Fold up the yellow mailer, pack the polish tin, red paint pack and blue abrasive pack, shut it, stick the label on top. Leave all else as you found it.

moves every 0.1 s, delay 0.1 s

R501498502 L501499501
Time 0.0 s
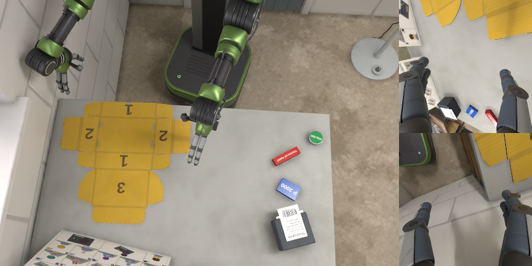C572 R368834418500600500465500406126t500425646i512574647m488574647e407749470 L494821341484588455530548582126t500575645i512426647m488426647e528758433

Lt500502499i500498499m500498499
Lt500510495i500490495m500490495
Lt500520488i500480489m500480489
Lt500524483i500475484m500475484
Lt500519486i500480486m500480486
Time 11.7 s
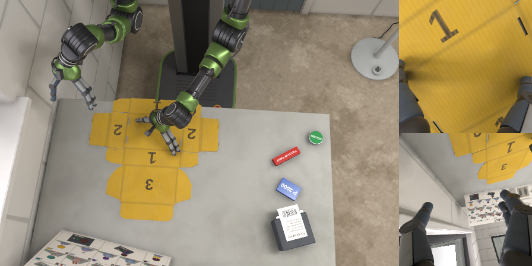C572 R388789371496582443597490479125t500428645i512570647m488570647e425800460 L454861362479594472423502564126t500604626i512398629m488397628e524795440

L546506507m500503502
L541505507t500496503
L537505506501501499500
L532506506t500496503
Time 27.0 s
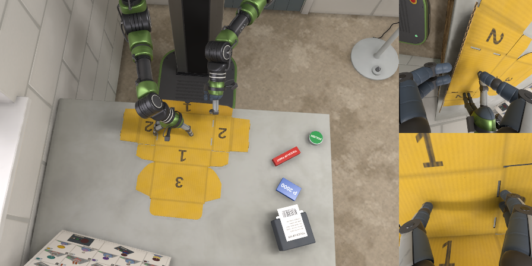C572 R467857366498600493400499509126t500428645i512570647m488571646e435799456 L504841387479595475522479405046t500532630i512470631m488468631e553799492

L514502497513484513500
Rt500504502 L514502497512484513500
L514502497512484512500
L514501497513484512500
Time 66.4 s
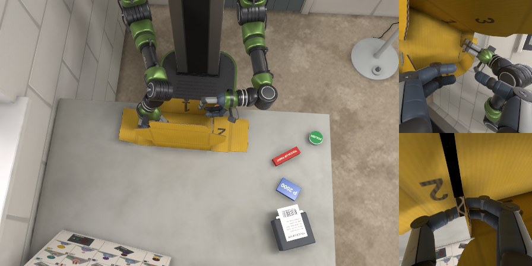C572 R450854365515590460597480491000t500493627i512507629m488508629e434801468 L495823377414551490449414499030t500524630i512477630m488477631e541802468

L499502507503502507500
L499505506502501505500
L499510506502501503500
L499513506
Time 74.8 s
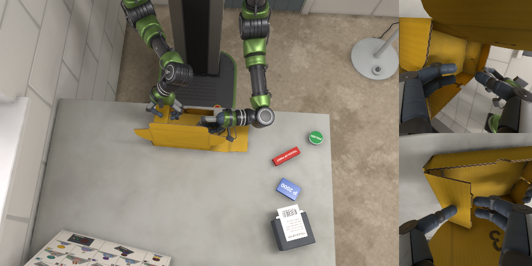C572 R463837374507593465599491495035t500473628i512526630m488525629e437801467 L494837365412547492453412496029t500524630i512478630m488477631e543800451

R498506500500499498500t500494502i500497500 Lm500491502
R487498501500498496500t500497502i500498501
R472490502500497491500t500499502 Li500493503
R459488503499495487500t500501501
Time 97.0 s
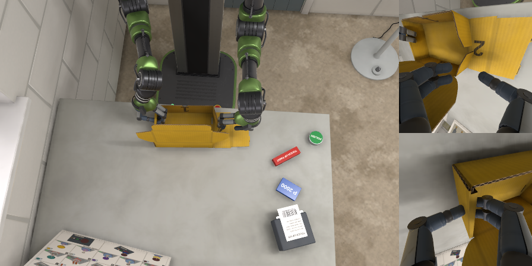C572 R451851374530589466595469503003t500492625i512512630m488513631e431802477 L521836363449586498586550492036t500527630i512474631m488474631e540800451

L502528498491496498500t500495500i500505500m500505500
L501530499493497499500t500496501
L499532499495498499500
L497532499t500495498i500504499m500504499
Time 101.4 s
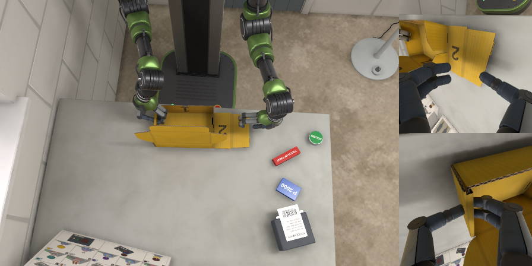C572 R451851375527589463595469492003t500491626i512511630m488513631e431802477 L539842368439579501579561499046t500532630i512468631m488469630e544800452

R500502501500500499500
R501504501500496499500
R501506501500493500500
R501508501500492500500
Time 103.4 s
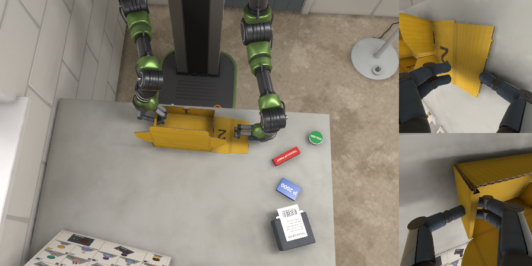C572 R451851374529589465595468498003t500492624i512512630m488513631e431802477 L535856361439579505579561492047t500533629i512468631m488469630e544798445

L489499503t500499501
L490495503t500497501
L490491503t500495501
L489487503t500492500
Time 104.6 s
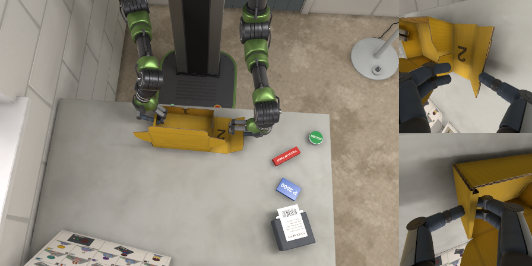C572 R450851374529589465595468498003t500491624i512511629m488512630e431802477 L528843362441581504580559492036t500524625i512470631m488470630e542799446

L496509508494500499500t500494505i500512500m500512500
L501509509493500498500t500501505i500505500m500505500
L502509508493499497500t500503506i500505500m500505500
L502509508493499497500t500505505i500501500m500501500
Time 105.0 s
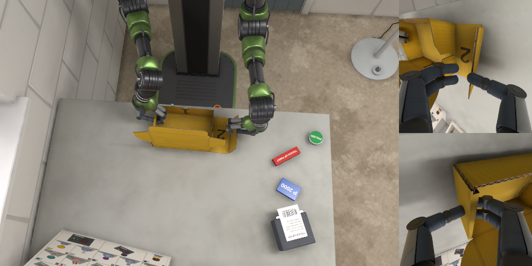C572 R450851374529589465595468498003t500491624i512511629m488512630e431802477 L527844363443582499582556488011t500510624i512482631m488482631e542800452

L501510509493499497500t500500503i500504498m500504498
L502511509493499497500t500496500i500508496m500508496
L501511509493499496500t500494498i500510495m500510495
L501510508493499496500t500509507i500500502m500500502
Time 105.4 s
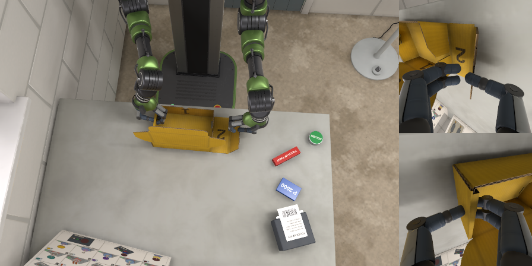C572 R450851374529589465595468498003t500491624i512511629m488512630e431802477 L528847365447584491584552484002t500507624i512487628m488488628e541801459

L504505506492499496500t500509506i500497503
L505504506493499497500
L504503504495500498500
L502501502m500499500
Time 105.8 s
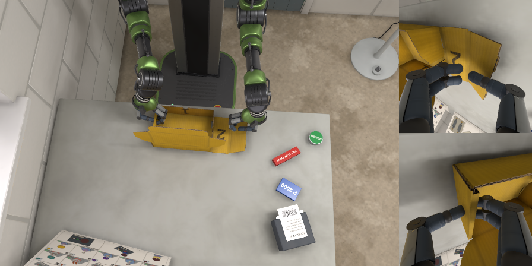C572 R450851374529589465595468498003t500491624i512511629m488512630e431802477 L529849367451585483587546481010t500514629i512487630m488487631e541802466

hold
Lt500496500i500504500m500505500
Lt500495500i500505500
Lt500495500m500505500
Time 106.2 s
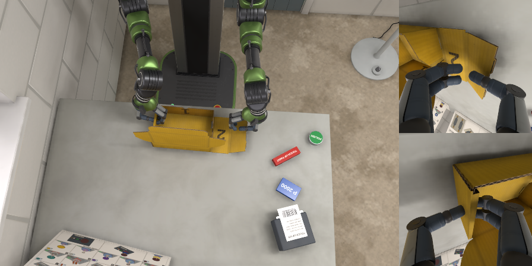C572 R450851374529589465595468498003t500491624i512511629m488512630e431802477 L530849367451585482587545480006t500512630i512489630m488489631e541802466

Lt500495500i500505500m500505500
Lt500495500i500505500m500505500
Lt500498500i500502500m500502500
Lt500496497i500503498m500503498
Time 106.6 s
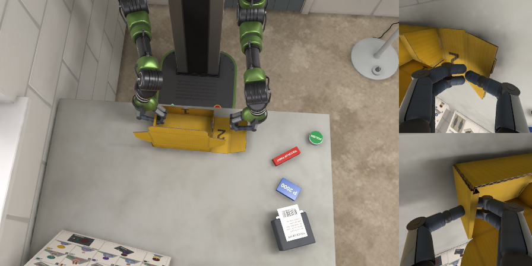C572 R450851374529589465595468498003t500491624i512511629m488512630e431802477 L530849367451585482587545480000t500507630i512494630m488494631e541802466

Lt500491494i500506496m500507496
Lt500487490i500510494m500510493
Lt500490493i500508496m500509495
Lt500494496i500505498m500506497
L502498499501500501500t500503500i500497500m500497500
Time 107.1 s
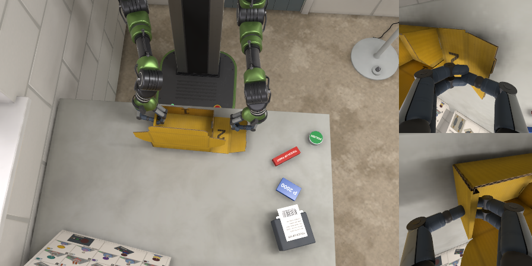C572 R450851374529589465595468498003t500491624i512511629m488512630e431802477 L530849367451585482587545480000t500502626i512497628m488497628e541802466

L503496498502500502500t500518503i500484502m500484502
L504494498502500502500t500526503i500478502m500473502
L504493498502501503500t500524503i500475502
L504493498502501503500t500517501m500483501
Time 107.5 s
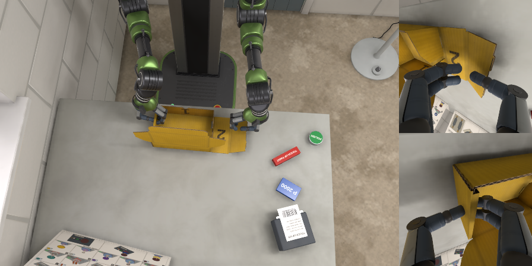C572 R450851374529589465595468498003t500491624i512511629m488512630e431802477 L531848367449585484586548481029t500524629i512478631m488476631e541802464

L505493497503501503500t500508500m500493500
L505494498503500503500
L505494498503500503500
L504494498502501503500
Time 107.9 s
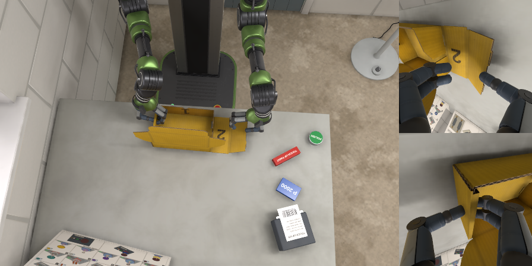C572 R450851374529589465595468498003t500491624i512511629m488512630e431802477 L532845366446583487584552482045t500532629i512469631m488470631e542801461

L505494497503501503500
L505494497503501503500
L504493497503501503500
L504493498502501503500
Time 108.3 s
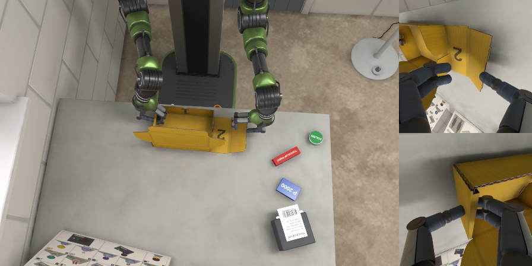C572 R450851374529589465595468498003t500491624i512511629m488512630e431802477 L533843365443582491582555482046t500532629i512469631m488469631e542801458

L504493498502500503500
L505494498503500503500
L505494498503501503500
L505494498503501503500
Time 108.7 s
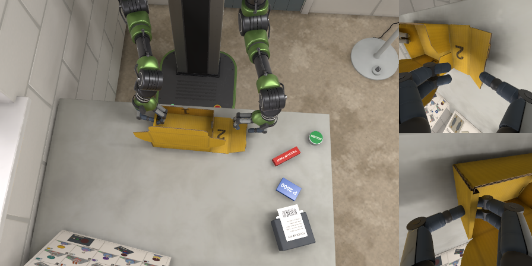C572 R450851374529589465595468498003t500491624i512511629m488512630e431802477 L535841364440580493579558484046t500532629i512469631m488469631e543801455

L504494498
L503496498502500502500
L501497499501500501500
hold
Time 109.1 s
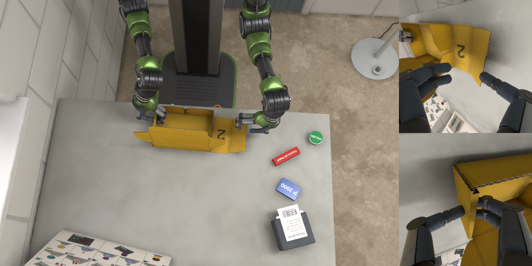C572 R450851374529589465595468498003t500491624i512511629m488512630e431802477 L536839363438578496578561485046t500532629i512469631m488469631e544800452

hold
hold
L509506505498501506500t500496500i500504500m500505500
L517512509497502511500t500495500i500505500
L518520510497502511500t500495500i500505500m500505500
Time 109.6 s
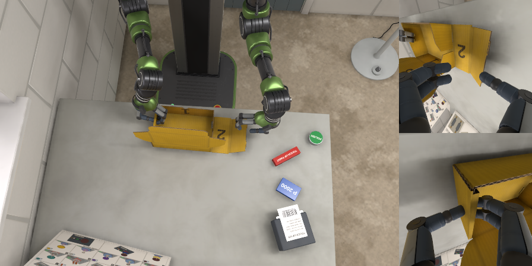C572 R450851374529589465595468498003t500491624i512511629m488512630e431802477 L537840364435576495576563484043t500530630i512470631m488471631e545800454

L512525507498501508500t500495500i500505500m500505500
L504529503t500498499i500502499m500502499
L499530502t500494497i500505498m500505498
L492525501499500500500t500495500i500507500m500505500
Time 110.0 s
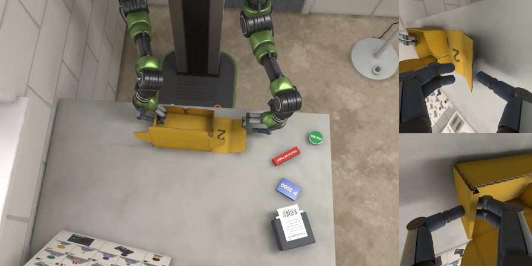C572 R450851374529589465595468498003t500491624i512511629m488512630e431802477 L540848366428570495569570481033t500525629i512475630m488476630e545801455

L485519502t500496501i500510501
L481514503t500497502i500504501m500504501
L481512502t500496501i500505500m500505500
L486508502t500495500
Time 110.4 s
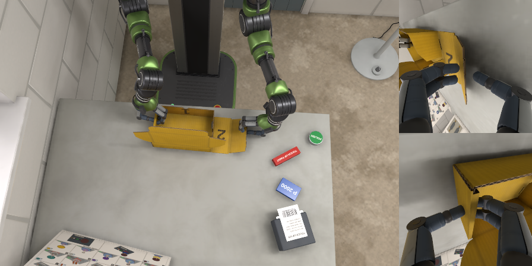C572 R450851374529589465595468498003t500491624i512511629m488512630e431802477 L536855367428570494569570481021t500520629i512483631m488481631e544801457

Lt500495497i500505498m500504498
Lt500490493i500509496m500508496
Lt500489493i500510496m500508496
Lt500490494i500509496m500508496
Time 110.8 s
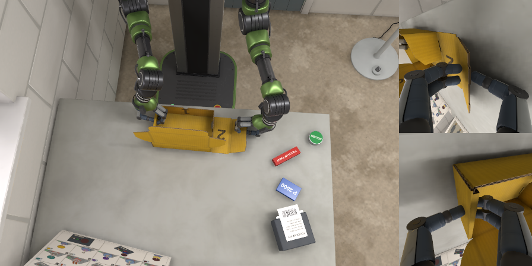C572 R450851374529589465595468498003t500491624i512511629m488512630e431802477 L533856367429570494570569480007t500513626i512489628m488488628e544801458

Lt500492496i500508497m500506498
hold
Lt500492497i500511496m500504500
Lm500504499
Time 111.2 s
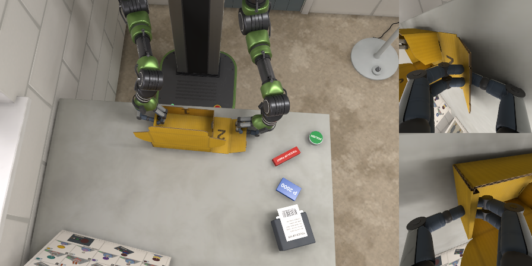C572 R450851374529589465595468498003t500491624i512511629m488512630e431802477 L533856367429570494570569481002t500510625i512489628m488493626e544801458

Lt500492496
Lt500491495i500512495m500505498
hold
hold
L498496501
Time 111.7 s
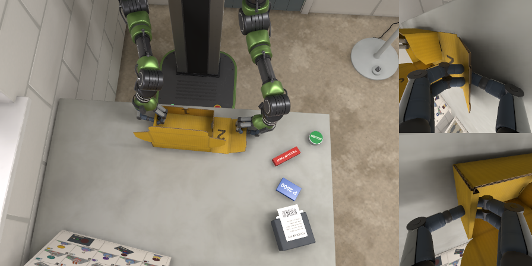C572 R450851374529589465595468498003t500491624i512511629m488512630e431802477 L533856367428570494569570481001t500510626i512489629m488493627e544801458

L496490501498500499500
L493481501497500498500
L490475501495499495500t500491495i500513493m500507496
L484468502493497483500
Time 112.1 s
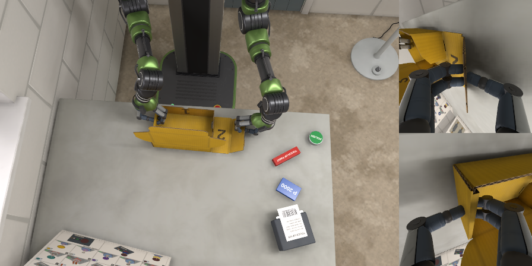C572 R450851374529589465595468498003t500492624i512511629m488512630e431802477 L531851367430571492571568480000t500508625i512491630m488494627e543801460

L477465503491494470500
L468464504490490459500
L460465504488488456500
L454470504488489465500t500492496i500510494m500508495
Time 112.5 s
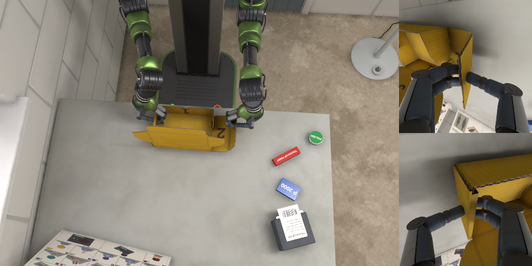C572 R450851374529589465595468498003t500491624i512511629m488512630e431802477 L523840368466591478593531482000t500508625i512493629m488493628e540802466

L452477504489493477500
L454486504493496489500
L458494504t500494497i500507497m500507495
L463499504499500500500t500498499i500502499m500503498
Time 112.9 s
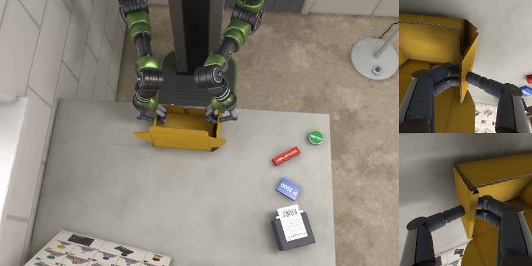C572 R451851374529589465595468498003t500491624i512511629m488512630e431802477 L508834369488594467599508487000t500508625i512494629m488492630e537802463

L467502504t500501500i500499500m500500499
L474505503t500502500i500498500m500499499
L480507502t500503500i500497499m500499498
L484508502t500503500i500497499m500499497
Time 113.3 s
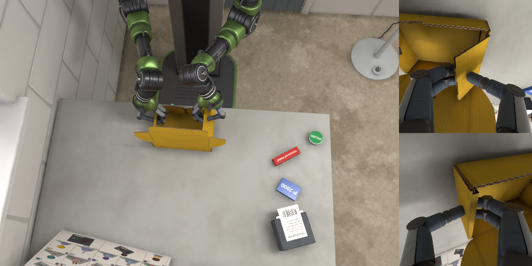C572 R451851374529589465595468498003t500491624i512511629m488512630e431802477 L498834370488594467599508487006t500512626i512491630m488487632e534801460

L485509502t500513502i500485499m500490497
L484510502t500515504i500483500m500489497
L485511502t500514503i500484500m500489497
L489512501t500512503i500494501m500495500
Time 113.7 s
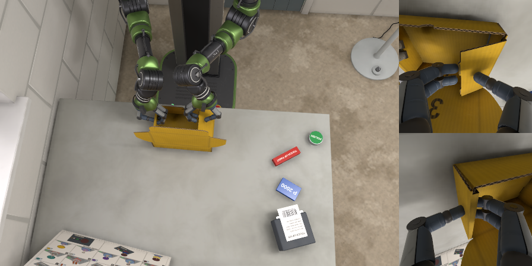C572 R451851374529589465595468498003t500492624i512511629m488512630e431802477 L493837371487593467599509487033t500526628i512476630m488476629e533801459

L493511501i500500501m500499501
L503504500500500503500t500505502m500502501
L514496499501501505500m500502501
L530489497501503509500t500501502i500501500
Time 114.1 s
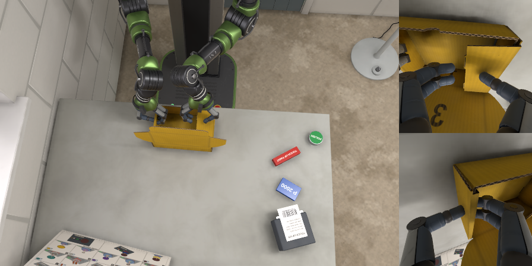C572 R451851374529589465595468498003t500492624i512511629m488512630e431802477 L492839371485593467598511486039t500532630i512475631m488476630e533801460

L544487496502505513500t500499502i500501500
L554491496502507517500t500498501
L559497496502507520500t500497500
L559500497501507520500t500497500
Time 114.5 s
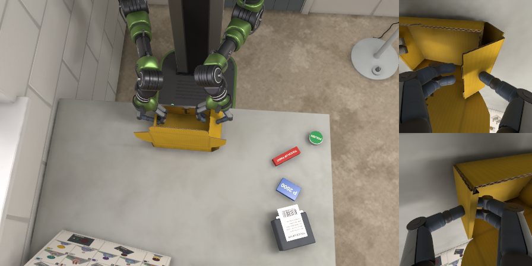C572 R451851374529589465595468498003t500492624i512511629m488512630e431802477 L508835370466590471594529480037t500530631i512476631m488476630e540802467

L554497497501506519500t500497500
L541486498501506517500t500497499
L527477499501506515500t500497499
L514479499500504510500t500497499
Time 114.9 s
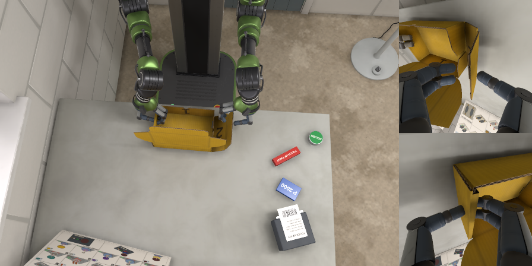C572 R451851374529589465595468498003t500492624i512511629m488512630e431802477 L522832369446580476583549474034t500527630i512476631m488476630e541802469

L506488500500502505500
hold
hold
hold
L518508495508502508500t500501500i500499500m500499500
